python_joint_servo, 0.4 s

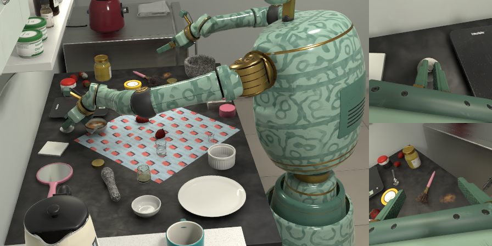R joints 96 30 -86 89 49 -63 -100, 739 -105 164, 84 18 -52, 22 -98 2, 110. L joints 86 43 -86 57 60 -46 -117, 767 427 24, 69 20 -70, 27 -96 0, 12. Torso joints 205. Base. Camera -711 1485 1016, 57 -66 -49, -77 -64 -3
right.servo_j([1.667, 0.526, -1.502, 1.556, 0.849, -1.099, -1.737])
right.gripper.move(0.110)
left.servo_j([1.502, 0.742, -1.500, 1.001, 1.042, -0.807, -2.035])
left.gripper.move(0.012)
torso.move(0.205)
base.move(0.000, 0.000, 0.000)

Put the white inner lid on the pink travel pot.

right.servo_j([1.668, 0.526, -1.502, 1.557, 0.849, -1.100, -1.737])
left.servo_j([1.533, 0.763, -1.490, 1.041, 1.072, -0.857, -2.037])
left.gripper.move(0.007)
